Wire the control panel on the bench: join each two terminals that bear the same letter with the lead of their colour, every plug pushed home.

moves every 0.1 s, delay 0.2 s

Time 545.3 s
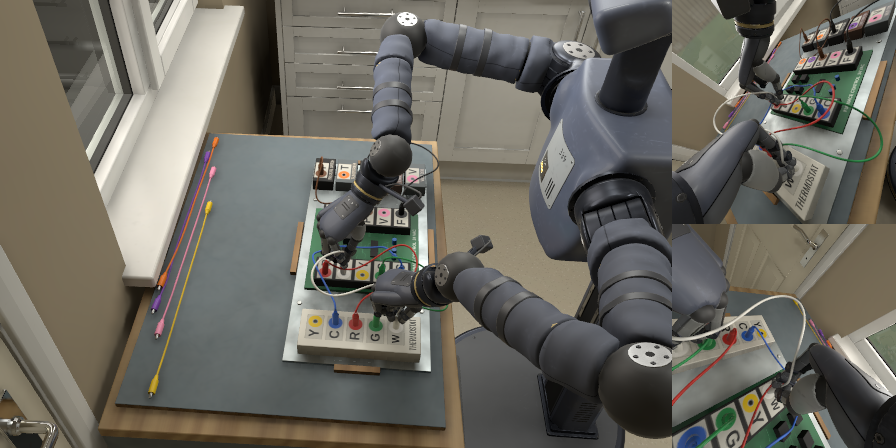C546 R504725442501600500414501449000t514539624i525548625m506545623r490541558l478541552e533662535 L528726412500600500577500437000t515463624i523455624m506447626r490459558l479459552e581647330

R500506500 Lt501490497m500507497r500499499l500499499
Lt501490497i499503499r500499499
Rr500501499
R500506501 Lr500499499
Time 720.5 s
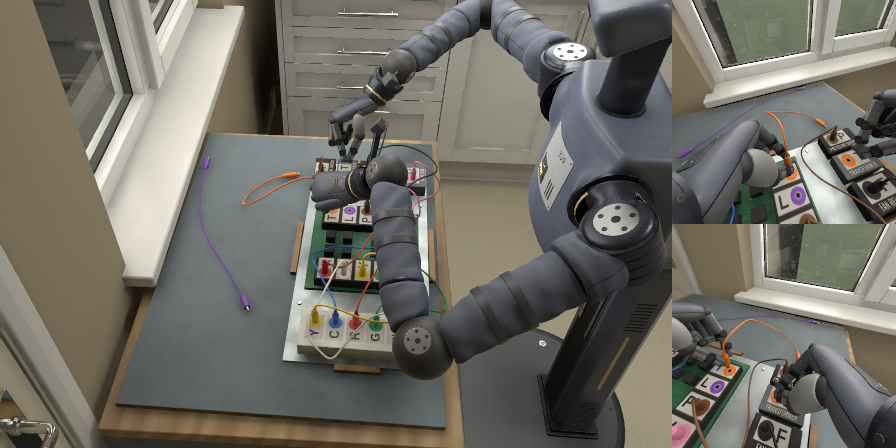C546 R505723515496586449400500507000t514538624i518549625m507543571r490540563l478539557e588677596 L498723485504586551600500492000t514460625i515439627m507455563r490457556l478458551e534706381

R499482507i498515500r500500502l500500502 L497479499
R498477509i498508498 L495474498
R498475511t500499500i498503499 L494471498
R497475512t500495500i499506500 L493468499
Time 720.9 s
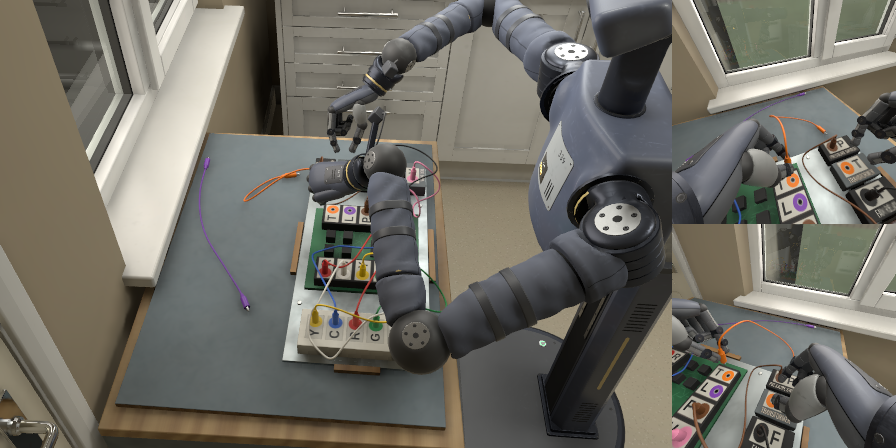C546 R504717518496586449400500507010t514529624i517564626m507543574r490540566l478539559e589676597 L497716484504586551600500492000t514460625i515439627m507455563r490457556l478458551e533703382

R496477513 L492468500t501486495e492480505
R493481515501500500500 L491467502e492479506
R491485516502500500500 L489465504e491476511
R488490518502500500500 L488464506
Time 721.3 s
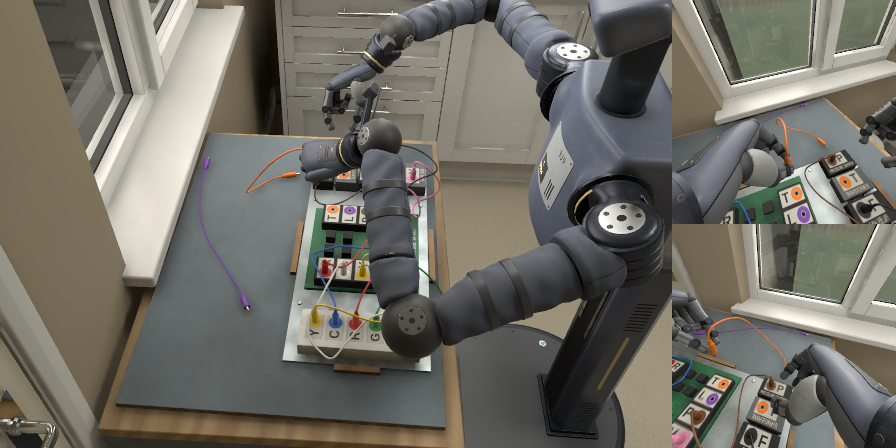C546 R503706524496586449400500507017t514524624i515570626m507543574r490540566l478539560e592673597 L494702484504586551600500492000t514460625i515439627m507455563r490457556l478458551e530695383

R487492520502500500500 L487464507
R486493521502500500500t501500500 L487463508
R486494520503500500500 L486463508
R486495519503500500500 L486464508
